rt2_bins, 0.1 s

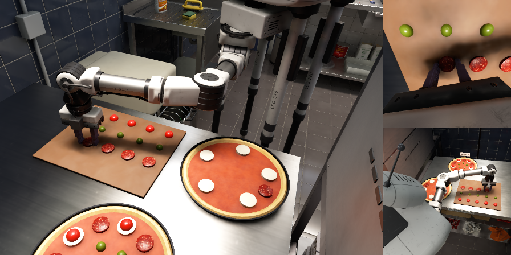R 833 -51 23, 1 0 -100, -66 75 -1, 38. Base. Camera 1020 640 614, -52 -58 -63, -76 64 4

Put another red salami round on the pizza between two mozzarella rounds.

0 127 129 136 128 128 128 167 128 128 128
